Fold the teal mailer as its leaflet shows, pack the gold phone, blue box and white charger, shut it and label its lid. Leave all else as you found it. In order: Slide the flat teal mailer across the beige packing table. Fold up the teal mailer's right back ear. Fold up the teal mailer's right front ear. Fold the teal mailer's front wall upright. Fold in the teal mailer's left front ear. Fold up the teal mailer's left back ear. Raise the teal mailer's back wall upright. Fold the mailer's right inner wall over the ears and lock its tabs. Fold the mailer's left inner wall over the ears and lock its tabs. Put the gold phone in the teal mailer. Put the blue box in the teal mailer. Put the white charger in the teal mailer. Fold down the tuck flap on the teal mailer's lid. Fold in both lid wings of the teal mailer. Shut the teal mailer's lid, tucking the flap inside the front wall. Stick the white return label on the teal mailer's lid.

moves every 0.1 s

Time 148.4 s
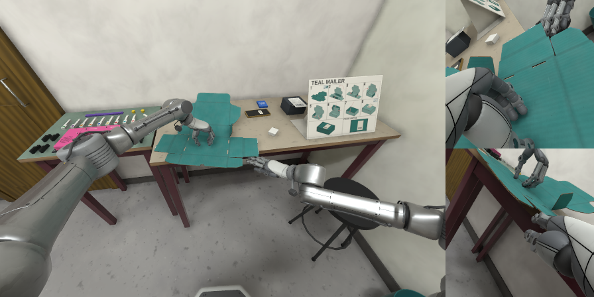C543 R547658362478595522433469567040t530604601i529655604m505666610r481657606e635596276 L474639402500600500403500474035t514474634i525423635m506423635r489423631e411580320

R500472497 Lt500502501
R501473500
R504476510499500500500
R505476515498500499500m499501499 Li500499500
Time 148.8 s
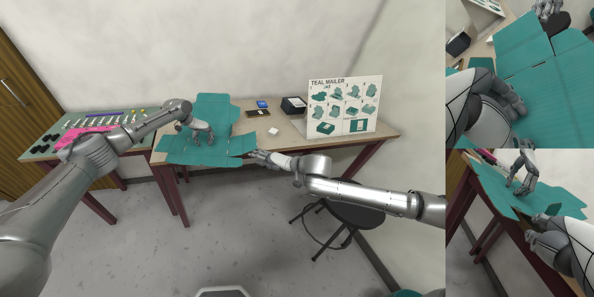C543 R548648365478595521433470568039t530604601i529655605m505665611r481657606e638587278 L474639402500600500403500474035t514475634i525424636m506423635r489423631e411581320

R497469510496500496500
R486463502495500494500 Li500498500
R479462499494500494500 Lt500502500
R475465500493500494500i499502497
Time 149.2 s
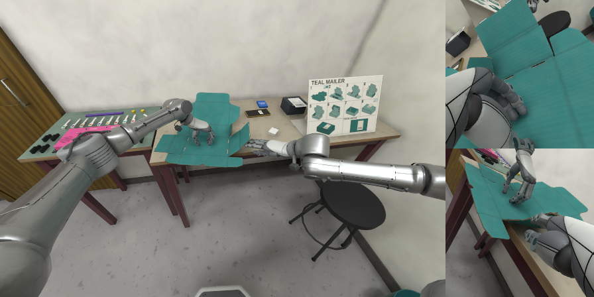C543 R543634366486598513431481569039t530604601i529653607m505666610r481657606e637573288 L474639402500600500403500474035t514475634i524424635m506423635r489423631e411580320

R472469501493500493500e482472533
R469472501493500493500i499503496
R466475502493500493500i499503497 Lt500503500i501498501
R463481502494500493500i500503496
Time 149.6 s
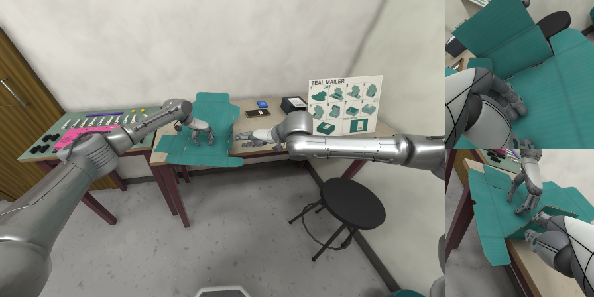C543 R530623366497600503429496571039t530604601i528654605m505666610r481657606e628563302 L474639402500600500403500474036t514475634i524424635m506423635r489423631e411581320

R458492503496500495500i500502497
R460499503498500498500i500502497
R476500502i500503497
R499500500
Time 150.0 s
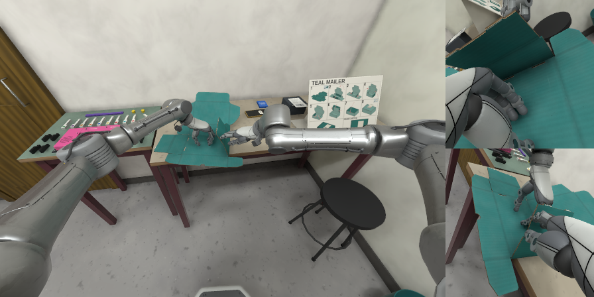C543 R518622367500600500429501571041t530604601i528657602m505666610r481657606e617564312 L475639402501600500403501474036t514476634i525424636m506423635r489423631e411581320

R524501498503500503500
R540504495505500505500i501500501e533500470 Lt500501501i501497500
R544505489505500505500i501499502e535498465
R538507479503500503500
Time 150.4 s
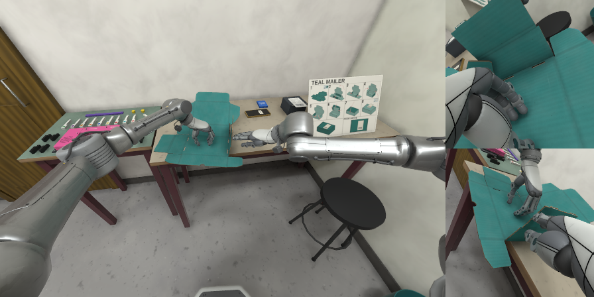C543 R533623364494600506430492571041t530604601i529657602m505666610r481657606e628563301 L474639402500600500403500474036t514475634i525423635m506423635r489423631e410581320

R526510463502500502500
R516517455502500502500
R513531462504500504500
R512545473505500506500
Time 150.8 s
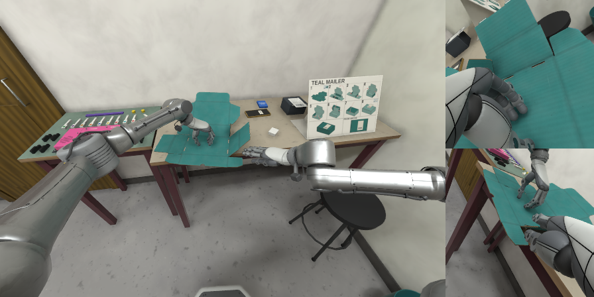C543 R541634349489599512430484570041t530604601i529657603m504666610r481657606e639569285 L474639402500600500403500474036t514475634i526422635m506423635r489423631e411580320

R511551479506500507500
R507554485505500506500 Li499500501
R498555495
R484549505501500500500 Lt500502500
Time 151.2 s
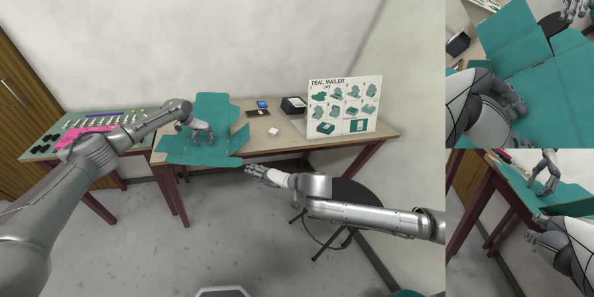C543 R542657345482597517432476569041t530604601i529657603m504666610r481657606e640590272 L474639402500600500403500475037t514476635i525424636m506423635r489423631e410581320

R466530511e473537519
R460507512 Lt500501500
R477483506
R497468500
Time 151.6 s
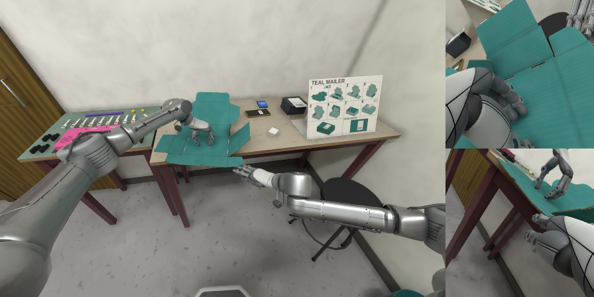C543 R531657348483597517432476569041t530604601i529657603m504665611r481657606e632600279 L475639402500600500403501475037t514476634i525424636m506423635r489423631e411581320

R500465501 L498505498t500500501
R493468505 Lt500500501
R484472507 Lt500499500i500498500
R477478506m500502498
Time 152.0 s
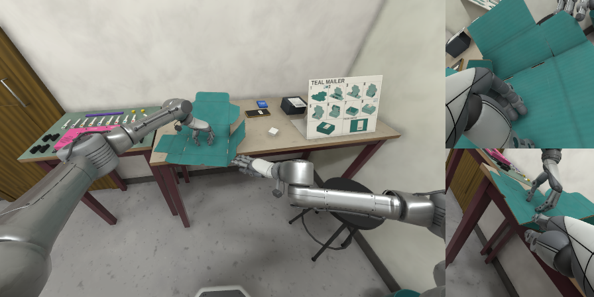C543 R527644350483597517432476569039t530604601i530656603m504662614r481657606e632592285 L474639402500600500403500474036t514476635i525423636m506423635r489423631e411580320

R471486505i499499501m501503496
R468494504m502504495
R468504502i499500500m502504495
R471513502i499499500e476519514
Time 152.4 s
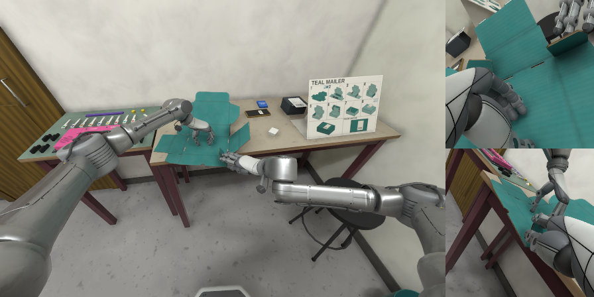C543 R514644352483597517432476569041t530604601i529656604m504667609r481657606e623597293 L474639402500600500403500474036t514475634i525423636m506423635r489423631e411580320

R477523501
R484526501
R492517499m501500501 Lt500500499i501500499
R499501499
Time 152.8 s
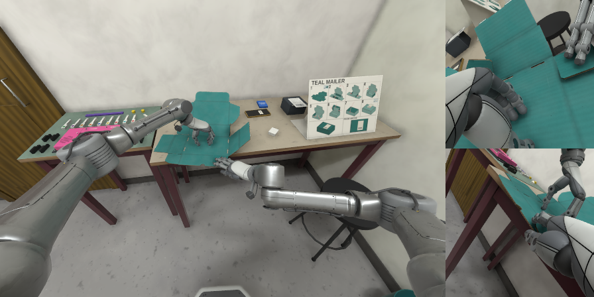C543 R508652352483597517432476569041t530604601i528654604m505669607r481657606e617605294 L474639402500600500403500474037t514476634i525423635m506423635r489423631e411580320

R505485499 Li501500500
R508475499m501498502 Lt500499500
R508470497m501496504 Lt500492499i499503500m500502500
R506468491m500498501 Lt501485497i499506499m500504499
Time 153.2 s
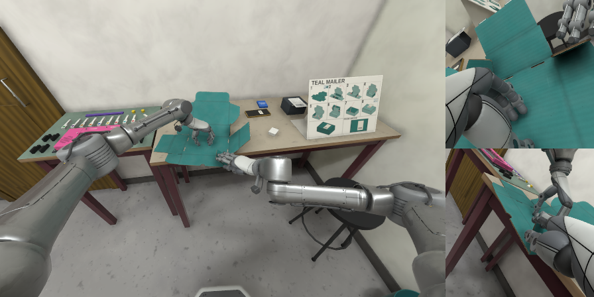C543 R512641351483597518432475569039t530604601i528654604m506665611r481657606e620599295 L474639402500600500403500474033t515473633i525423635m506424635r489423631e411581320

R502467481m499500500 Lt501484497i499508499
R498471477e506484504 Lt499506502i500500501m501498501
R498483485 Lt498512503
Li500498501m500497501
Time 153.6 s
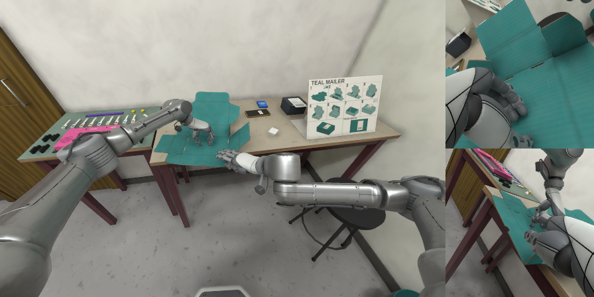C543 R512632344483597518432475569040t530604601i528654604m505666610r481657606e623593296 L474639402501600500403501474030t515470634i525424635m507424635r489423631e411581320

Lt499507501
Lt499506501i500498500
Lt499506501m500499500
Lt499507501
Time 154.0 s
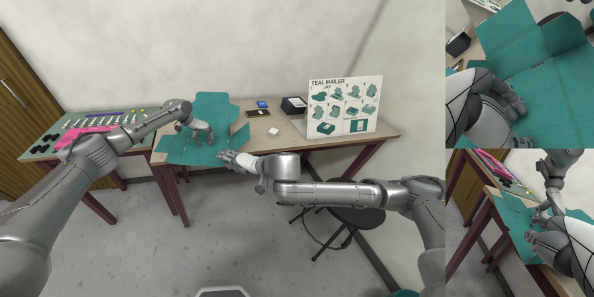C543 R512632344483597517432476569040t530604601i528654604m505666610r481657606e623593296 L474639402500600500403500474032t515472634i525424635m506424635r489423631e411581320

R497500499 Li501498501
Lt499508501
Lt499508501
Lt499507500
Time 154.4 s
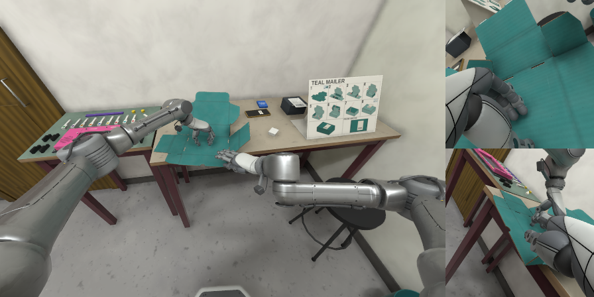C543 R511632344483597517432476569040t530604601i528654604m505666610r481657606e623593296 L474639402500600500403500474036t514475634i525424636m506423635r489423631e411581320

R499499499
hold
Rt499498502i500499502 Lt500502501
Rt495478519i499490511m500493507r501498501 Li500497500
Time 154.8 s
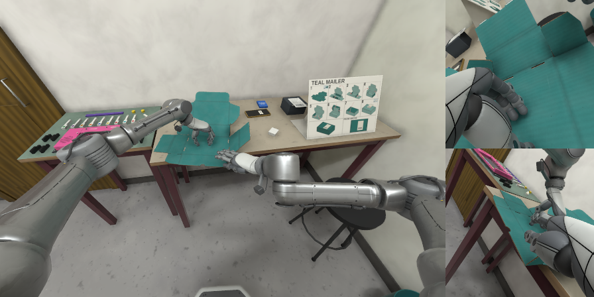C543 R511632344483597517432476569041t530603603i528654606m505665610r481657606e623593296 L474639402500600500403501474040t514479634i525424636m506423635r489423631e411581320

Rt487442534i498477521m501476518r503491509 Lt500500501
Rt482407530i497467524m502464521r505477518 Lt500499500i500498500
Rt484410512i498469518m502464515r506469520
Ri499480510m501475508r504474514 Lt500499500
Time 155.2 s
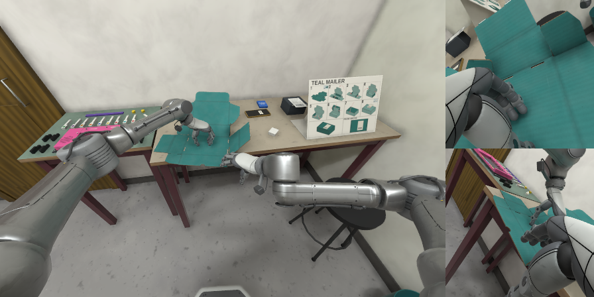C543 R511632344483597517432476569099t511505637i525617633m507624634r487628627e623593296 L474639402500600500403500474040t514478634i525422635m506423635r489423631e411580320

Rt496473495m500484503r502483507 Lt500498500
Rr501489503 Lt500497500
Li500500501
R495500502502503501500t501505501i500496501m500495500r500493500 Lt501496500
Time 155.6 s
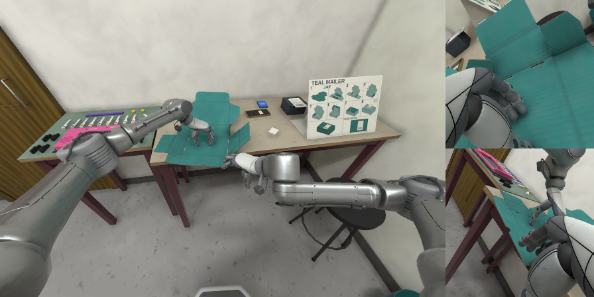C543 R511632345483597518432475569104t509490633i525612635m507613636r489613631e623593296 L474639402500600500403500474039t514478635i525422636m506423635r489423631e411581320

R489502507506509503500t501509501i500493501m500492500r500492500 Li500501500
R484503510509513504500t502511501i500491500m500490500r500491500 Lt501496500
R483503511510514504500t502510500i500490500m500490500r500490500
R483503511510515504500t502509500i500491500m500490500r500490500
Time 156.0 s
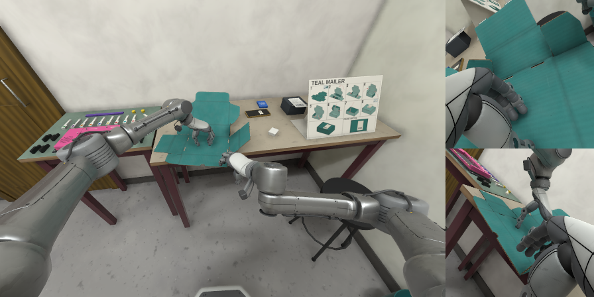C543 R505633350482593533447463577080t511504634i525599636m506601635r489601631e614607295 L474639402500600500403500474038t514476635i525422636m506423635r489423631e411581320

R482503511510515504500t502509500i500490500m500490500r500489500 Lt501496499
R482503511510515504500t502510500i500490500m500489500r500489500e464533497
R482503511510515504500t502509500i500491500m500489500r500489500 Li500502500e502500501
R483503511510514504500t500501500i500500499m500499500r500495500
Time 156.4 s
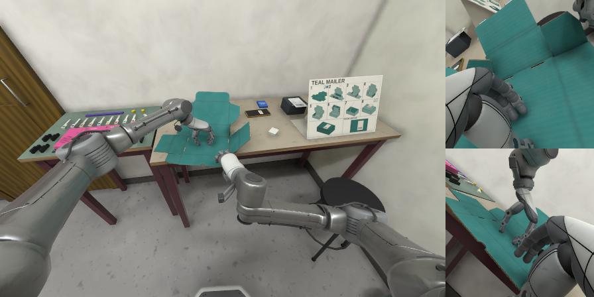C543 R497634355485586549468449580056t513515634i525587636m506587636r489587631e599622293 L474639402500600500403500474036t514475634i525423636m506423635r489423631e411580320

R483503511510514504500t501514498i499492499m500496499r500496500
R482503511510515504500t500500499i500497500m500497500 Li499502500
R481502511510516504500t500501500i500496500
R479510514509513504500t500510499i500494500m500496500e460513500
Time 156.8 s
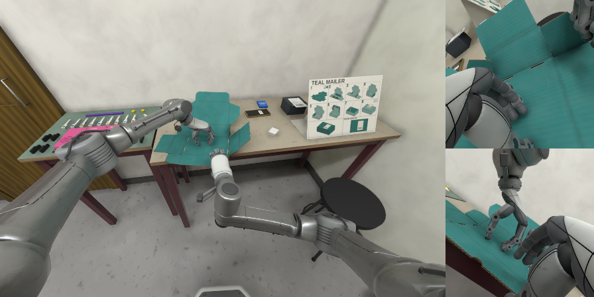C543 R490635361493577563489436576050t513518634i525584635m506584635r489585631e582632290 L474639402501600500403501474035t515474634i525423636m506423635r489423631e411580320

R475524518506508503500t500500501i500499500m500499500e466507503
R479526516503504501500i500501500 Lt500499500i500502499
R490514508
Li500503499
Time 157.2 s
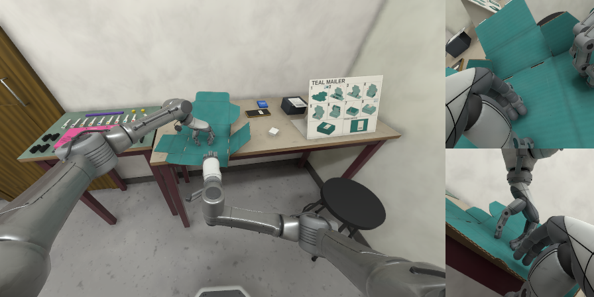C543 R483643367496574567495433574048t513519634i525583635m506583635r489585631e571634290 L475639402500600500403500474034t515473634i524424635m506422635r489423631e411580320

Ri500501500 Lt500501500i500500501m500501500
hold
hold
Li501497500
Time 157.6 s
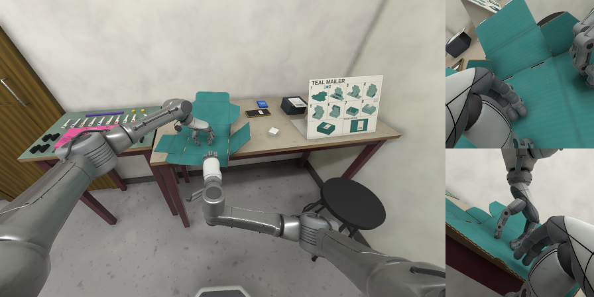C543 R483643367495574567495433574049t513518634i525584635m506583635r489585631e571634290 L475639402500600500403501474034t515474634i524426635m506423635r489423631e411580320

R501499500 Lt500501501m500501500
hold
Lt500502501
Li500498501
Lt499503501m500499500
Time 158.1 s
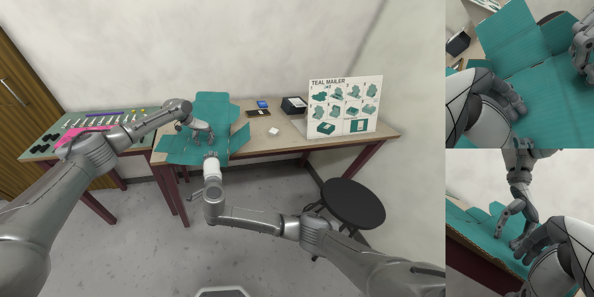C543 R483643367495575567494433574049t513518634i525584635m506583635r489585631e571634291 L474639402500600500403500474034t515473634i525424635m506424635r489423631e411579320

R501500501t500503500i500498500m500498500r500499500
R501500509t501506500i500495500m500495500r500495500 Lt499504500
R502500518m500495500
R502501524501500500500t501505500i500495500m500495500r500495500
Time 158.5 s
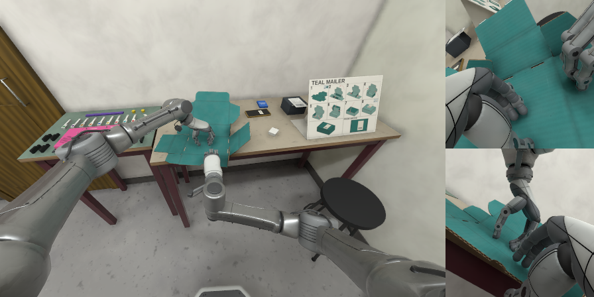C543 R484643372495574567495433574039t514524635i525579635m506579635r489580631e571633292 L475639402500600500403500474034t515474634i525424635m506423635r489423631e411580320

R502500524t501505500i500495500m500495500r500495500e498491512 Lt499504501
R501488511497500500500t501505500i500495500m500495500r500495500e499491512 Lt499504501
R502474499493500500500t500500499i500495500m500495500r500495500e499492511
R502474499488500499500i500495500m500495500r500495500e495491512 Lt499505501i500497500
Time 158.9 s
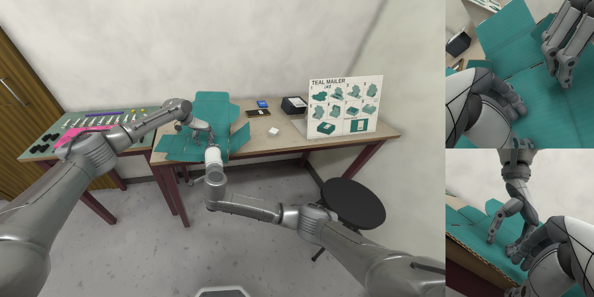C543 R485637376495579562494438578033t514523634i525573635m506572635r489574631e571630296 L475639402500600500403500474034t515474634i525424635m506423635r489423631e411579320

R501480503484501499500i500495500m500495500r500495500e489489514
R501485505482503499500t500501500i500495500m500495500r500495500e485488515
R501489505482504500500t500501500i500495500m500495500r500495500e482489515 Lt499506501
R501491505484505500500i500495500m500495500r500495500e481489514
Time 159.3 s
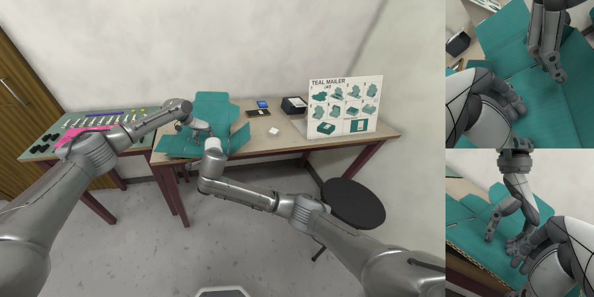C543 R485633378498592540498460592031t513519634i525566636m506566635r489567631e565626302 L475639402500600500403500474035t515474634i525423635m506423635r489423631e411579320

R501491504484506499500i500495500m500495500r500495500 Li500498501
R501491505483507500500i500495500m500495500r500495500e480484517 Lt499507501
R502492505483507500500i500495500m500495500r500495500e487477521
Ri500494500m500495500r500495500e495482516
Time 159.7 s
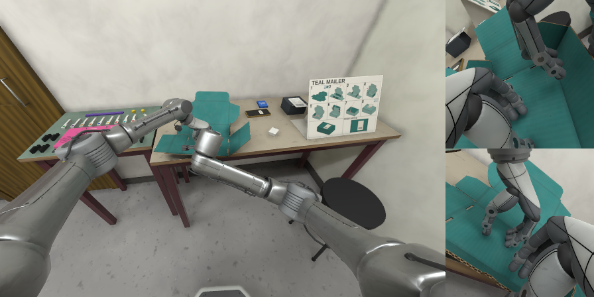C543 R486631379501598517507483598026t513517634i525560636m506559636r489561631e558619308 L475639402500600500403500474035t514475634i525423636m506423635r489423631e411580320

Ri500494500m500495500r500495500 Li500498500
Rt501511499i499498499m500499499r500494500 L499507498
Rt502523496i498493496m500497497
Rt504535491i497488493m500494496r500497500 L498495498
